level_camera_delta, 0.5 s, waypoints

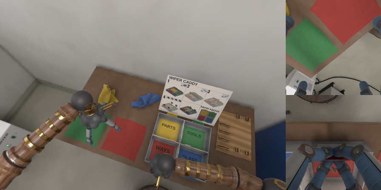R 103 1005 56, 0 100 1, -46 -1 89, 3, tips 0 -12 177, 11 -1 177, -1 11 178, -11 1 178. L -236 813 261, -1 100 0, 95 0 -31, 195, tips 0 110 179, 110 0 179, 0 -110 179, -110 0 179. Base. Camera 1090, 0 88 48, 100 0 0

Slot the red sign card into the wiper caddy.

R500500500500500500513t500492501i508501501m501509500r491499500 L500500500 B500500500
